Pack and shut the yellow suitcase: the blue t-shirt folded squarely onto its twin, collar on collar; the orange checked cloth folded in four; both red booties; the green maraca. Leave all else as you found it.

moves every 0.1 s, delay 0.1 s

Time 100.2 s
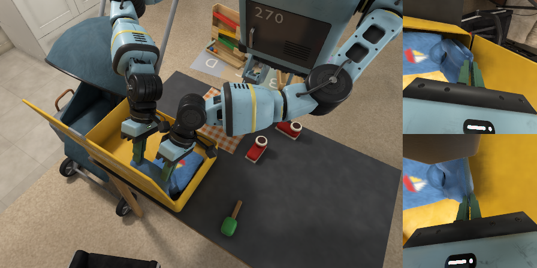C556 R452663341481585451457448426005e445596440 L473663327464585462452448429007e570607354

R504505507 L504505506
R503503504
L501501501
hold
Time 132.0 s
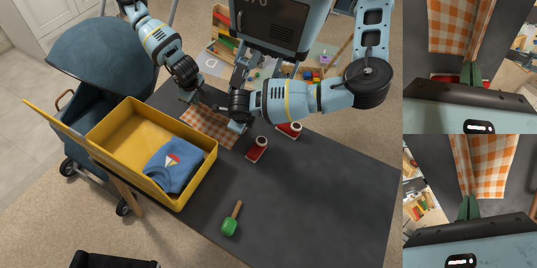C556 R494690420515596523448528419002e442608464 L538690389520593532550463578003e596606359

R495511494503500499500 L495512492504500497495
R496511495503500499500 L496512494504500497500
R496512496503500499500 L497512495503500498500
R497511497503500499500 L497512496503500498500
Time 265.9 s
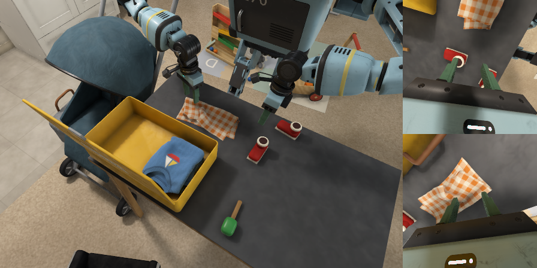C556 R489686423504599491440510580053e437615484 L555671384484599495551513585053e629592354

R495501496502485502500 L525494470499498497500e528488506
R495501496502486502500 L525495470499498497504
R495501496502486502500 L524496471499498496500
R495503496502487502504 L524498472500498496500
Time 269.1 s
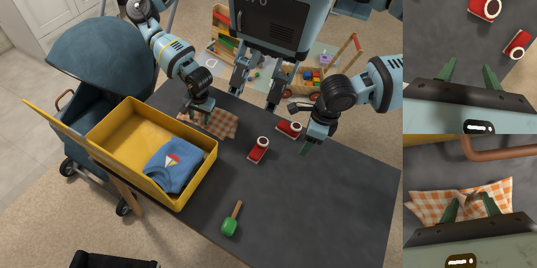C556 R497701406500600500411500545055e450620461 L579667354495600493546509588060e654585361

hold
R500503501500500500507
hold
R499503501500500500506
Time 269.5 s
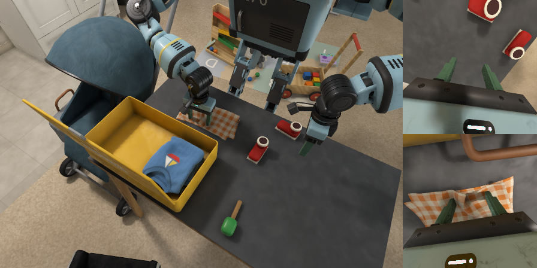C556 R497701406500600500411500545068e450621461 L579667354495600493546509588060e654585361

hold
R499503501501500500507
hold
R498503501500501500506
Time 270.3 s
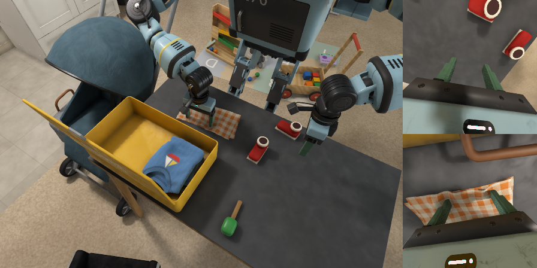C556 R497701406500600499411500545092e450621461 L579667354495600493546509588060e654585361

hold
R499503501500500500506
hold
R499503501501500500507
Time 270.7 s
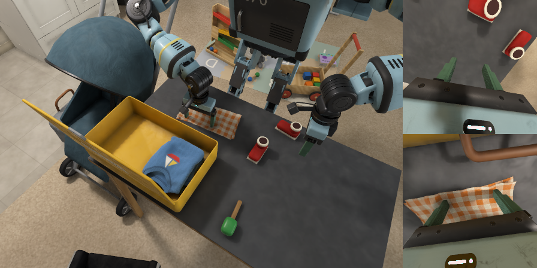C556 R497701406500600499411500545103e450621461 L579667354495600493546509588060e654585361

hold
hold
hold
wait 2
R499499501500500500497
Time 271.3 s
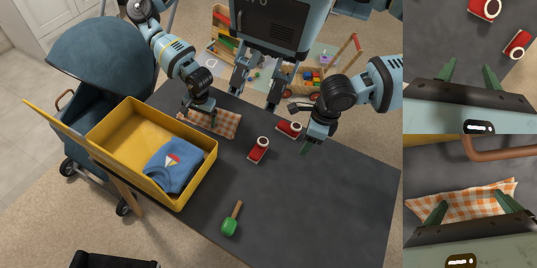C556 R497701406500600500411500545109e450621461 L579667354495600493546509588060e654585361

R500495501500500500494
R501490500
R503488500
R504488500
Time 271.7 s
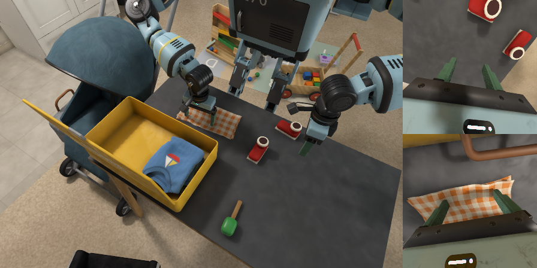C556 R498698406500600500411500545103e450620461 L579667354495600493546509588060e654585361

R505489499500500500493
R507492498
R509496498500500500492
R511498498501500501500e505498491
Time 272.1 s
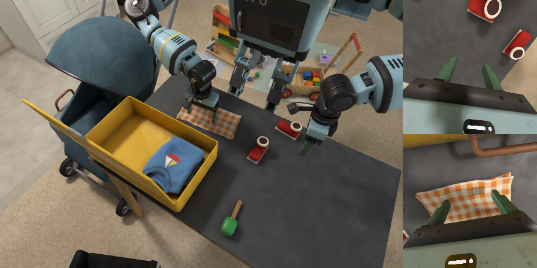C556 R500694405500600500411500545089e450618460 L579667354495600493546509588060e654585361

R513499498501499501492
R517499497
R519499496500499500492
R522499496
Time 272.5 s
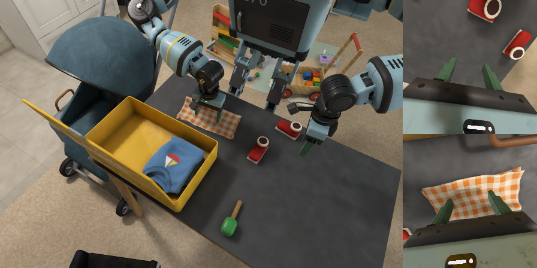C556 R507693404499600501410499544073e453619456 L579667354495600493546509588060e654585361

R523500496500499501493
R524500496
R525500495500499500495
R524500495e517501486
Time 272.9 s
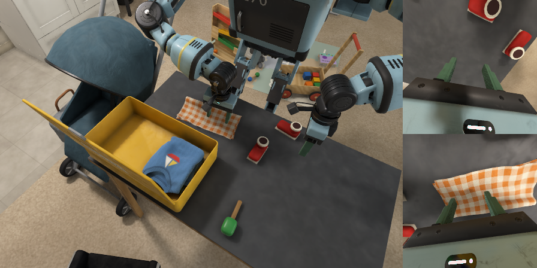C556 R517693402498600501410498543060e459621451 L579667354495600493546509588060e654585361

R522500496500500500496
R519499496
R517500497
R510500498500499500500
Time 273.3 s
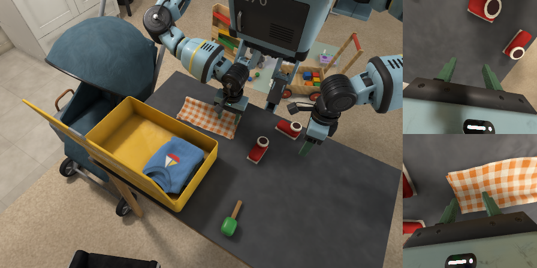C556 R526693400498600501409498542056e466622445 L579667354495600493546509588060e654585361

hold
hold
R502508501
R503515502
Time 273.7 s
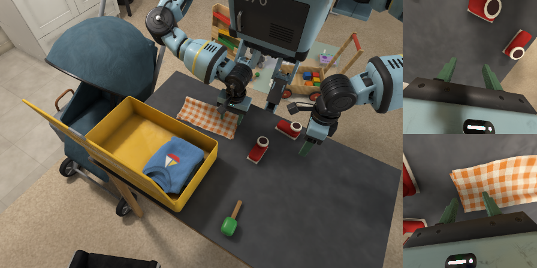C556 R528693400498600501409498542056e468622444 L579667354495600493546509588060e654585361

R503517501
R501515500
R500512500
R499508500
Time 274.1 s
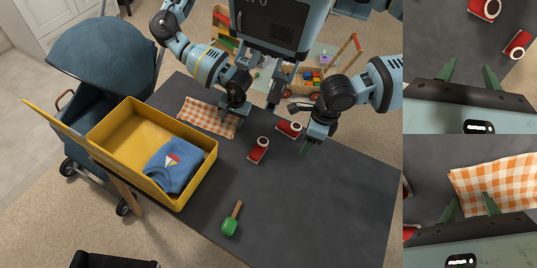C556 R529700400498600501409498542056e470625445 L579667354495600493546509588060e654585361

R500504500
hold
R499503501
R498503501500500500496
R497503501
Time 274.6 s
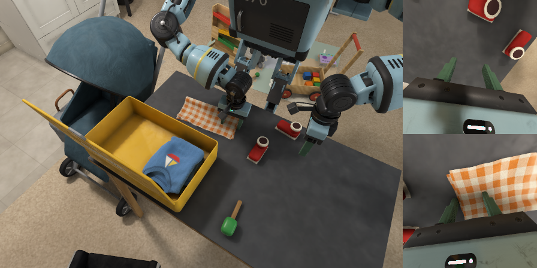C556 R528701400498600501409498542056e471626445 L579667354495600493546509588060e654585361

R497503501500500500493
R497503502
R498503502500500499497
R497503502
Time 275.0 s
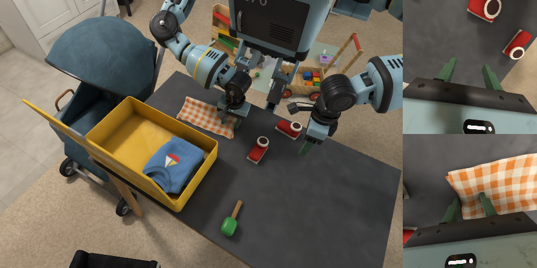C556 R528701400497600501409497542045e470626445 L579667354495600493546509588060e654585361

R497503502500500500496
R497503502
R497503501500500500496
R497503502
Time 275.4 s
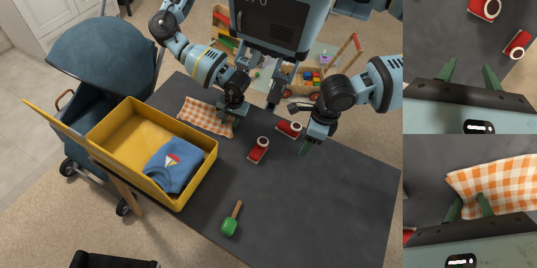C556 R527701401497600501409497541038e470626446 L579667354495600493546509588060e654585361

R497503502500500499497
R497503502
R497503502500500500495
R496503502
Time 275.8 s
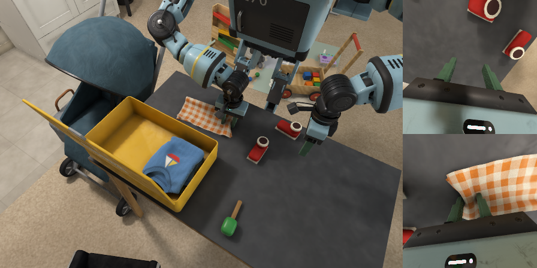C556 R526701401498600501409498541031e469626446 L579667354495600493546509588060e654585361

R497503502500500500497
R496503502
R497503502500500500495
R497503502
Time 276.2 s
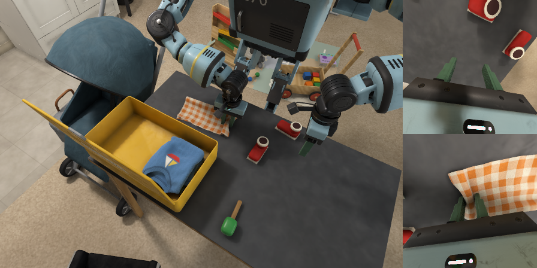C556 R525701402498600501409497541023e468626447 L579667354495600493546509588060e654585361

R497503502500500500495
R497503502
R497503502501501500497
R496503502
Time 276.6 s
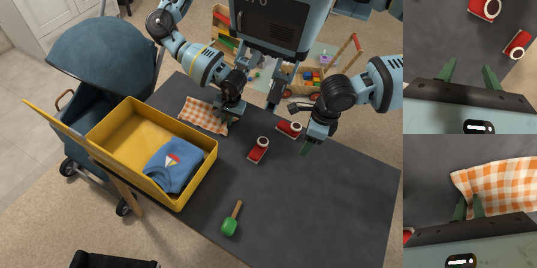C556 R524701402498600500409498541015e467626448 L579667354495600493546509588060e654585361

R495503502500500500500
R496503502
R497503502
hold
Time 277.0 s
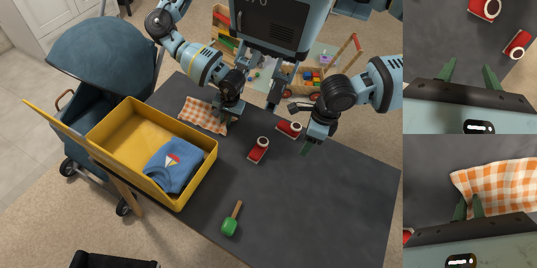C556 R523701402498600501409498542015e466626448 L579667354495600493546509588060e654585361

R498503501501500500493
R498503501501500500493e499498499
R498503501500500500494
R499503501500500501494
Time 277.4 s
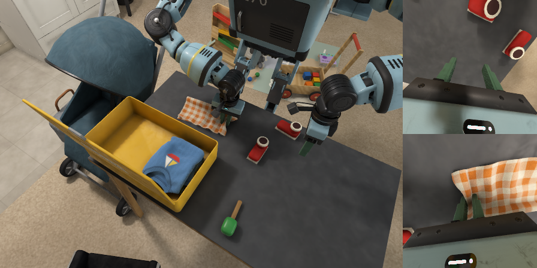C556 R523701402498600501409498542012e466625448 L579667354495600493546509588060e654585361

R499503501500500501494
hold
R499502501
R499499501
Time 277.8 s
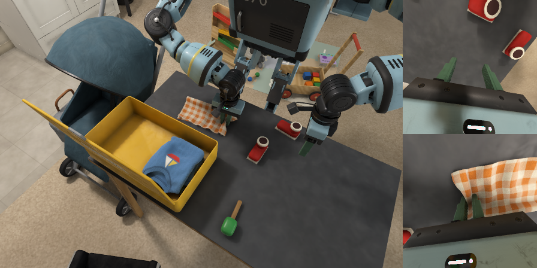C556 R523701402497600500409498541012e466625448 L579667354495600493546509588060e654585361

R498497501
R498496502
R499491501
R499488500
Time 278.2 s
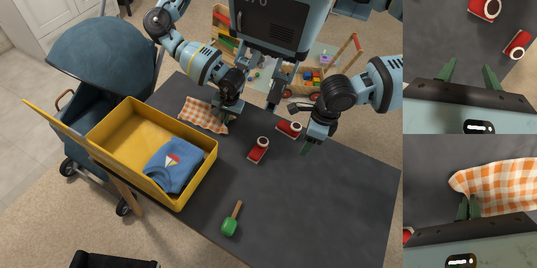C556 R523700403497600501409497541004e465624448 L579667354495600493546509588060e654585361

R498486501
R498484502
R498486501
hold
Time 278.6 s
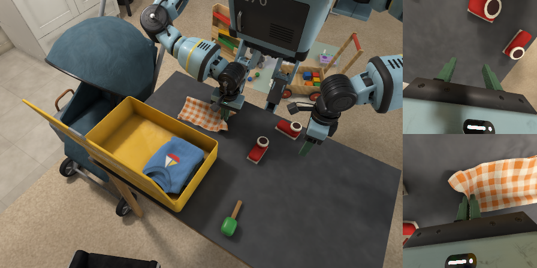C556 R522694403497600501409497541004e463622448 L579667354495600493546509588060e654585361

hold
hold
hold
R496494503
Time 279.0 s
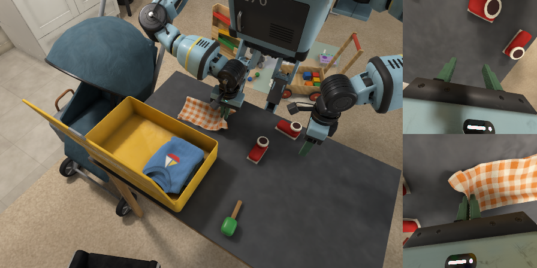C556 R522692403497600501409497541004e462621448 L579667354495600493546509588060e654585361

R491488505500501500500
R488484506499501500500e486488506
R487482507499501500500e484487507
R486479507499501500500e483487508
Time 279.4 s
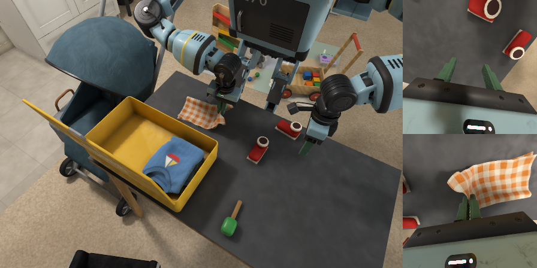C556 R518686406497600500409498542004e459618450 L579667354495600493546509588060e654585361

R485478507499501500500
R484475506499501500500
R483474507499501500500
R483472506498501500500
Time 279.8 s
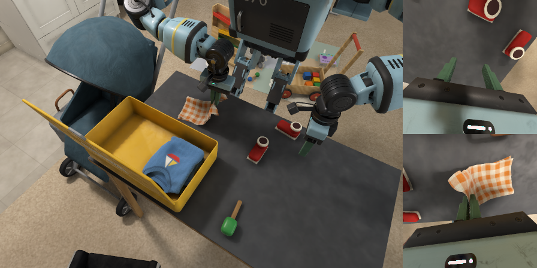C556 R511676409498600498410499544004e451613454 L579667354495600493546509588060e654585361

R483472506498501500500
R483471505498502501500
R484471504498502502500
R485471503498501502500e488480508
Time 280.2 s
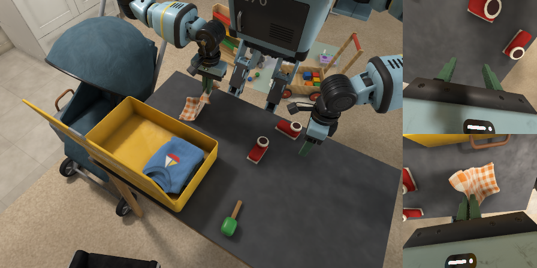C556 R504663411496600494411500546004e444606459 L579667354495600493546509588060e654585361

R484471502498501502500e489480508
R484472501497502502500e490482509
R486473501e491483509
R487474500498501501500
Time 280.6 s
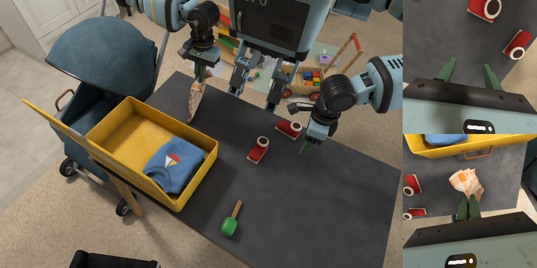C556 R497651412494599490412499548004e439598463 L579667354495600493546509588060e654585361

R488476499498501502500
R489478498498501502500
R490480498498501501500
R492483499498501501500
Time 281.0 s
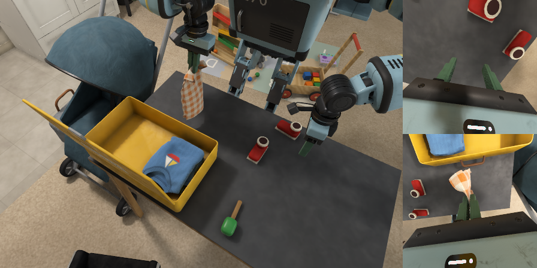C556 R492641412491599487413499549004e437592466 L579667354495600493546509588060e654585361

R494486498
R496492499
hold
R500500500
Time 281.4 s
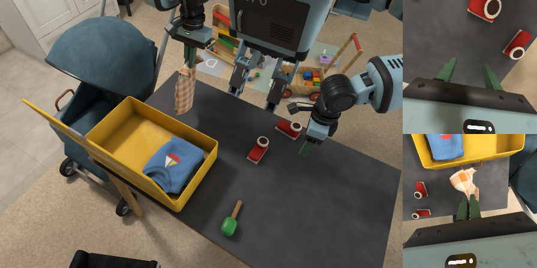C556 R490636411491599486413499549004e436589468 L579667354495600493546509588060e654585361

hold
hold
hold
hold
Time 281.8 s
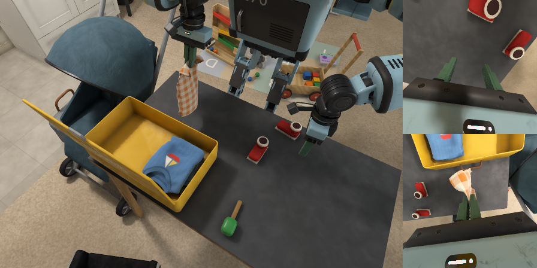C556 R490636411490599486413499549004e436589468 L579667354495600493546509588060e654585361

hold
hold
hold
hold
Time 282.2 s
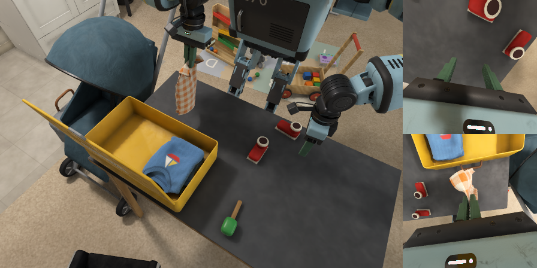C556 R490636411490599486413499549004e436589468 L579667354495600493546509588060e654585361

hold
hold
hold
hold
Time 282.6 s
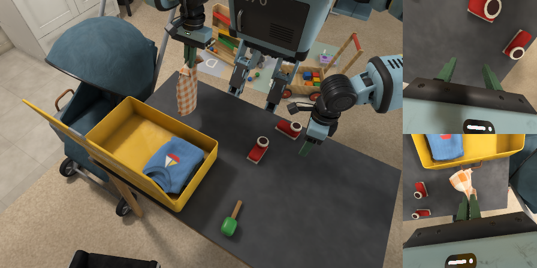C556 R490636411490599486413499549004e436589468 L579667354495600493546509588060e654585361

hold
hold
hold
hold
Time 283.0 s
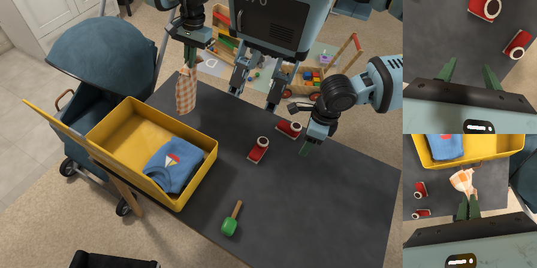C556 R490636411490599486413499549004e436589468 L579667354495600493546509588060e654585361

hold
hold
hold
hold
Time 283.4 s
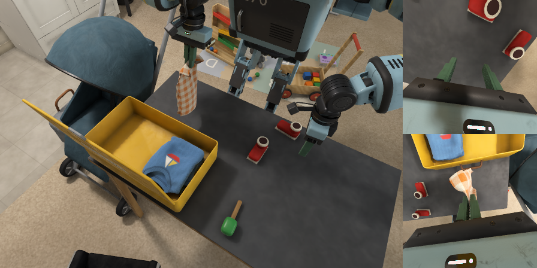C556 R490636411490599486413499549004e436589468 L579667354495600493546509588060e654585361

hold
hold
hold
R498494500499501500500
R497487500498501501500
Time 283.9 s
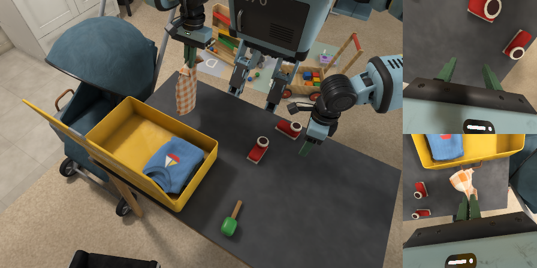C556 R490636411490599486413499549004e436589468 L579667354495600493546509588060e654585361

R495483500498500501500
R494483499498500501500
R493482498498501501500
R492481497498501502500
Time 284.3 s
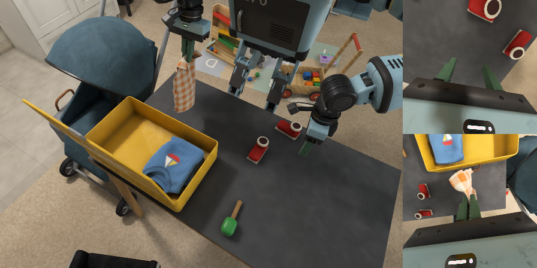C556 R488629411489598483413499550004e435586469 L579667354495600493546509588060e654585361

R490482495498500502500
R489483494497500502500
R487487493497501501500e497490506
R486491492497501501500 Le499497499
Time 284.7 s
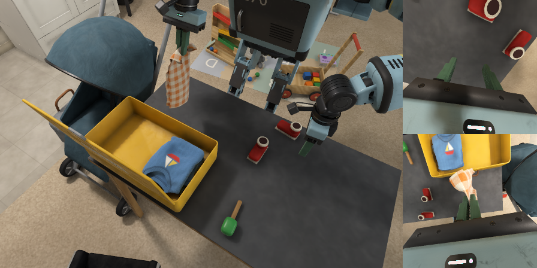C556 R484621409487597480414499550004e434582471 L579667354495600493546509588060e654585361

R483495489
R480497485
R475500479501501500500
R471500474501502500500
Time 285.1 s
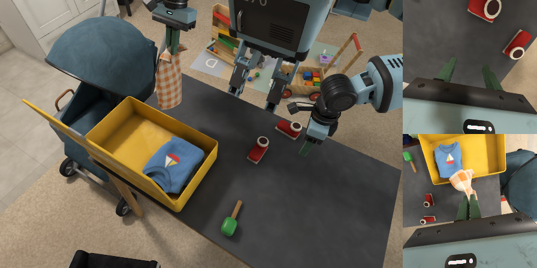C556 R476619405486596477414499551004e433580473 L579667354495600493546509588060e654584361

R468500470
R468500469500501499500
R471500471500501499500
R476500474
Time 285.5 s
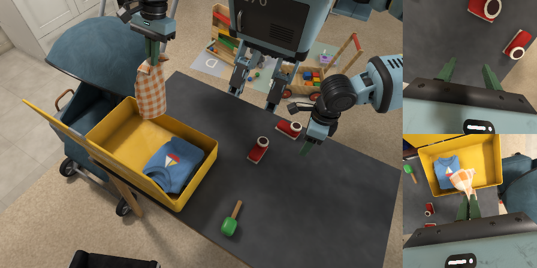C556 R463619393486597479415499553004e434581470 L579667354495600493546509588060e654584361

R483501481501501500500e506496489
R489502487502501499500
R493506490504501499500
R496514493505500499500
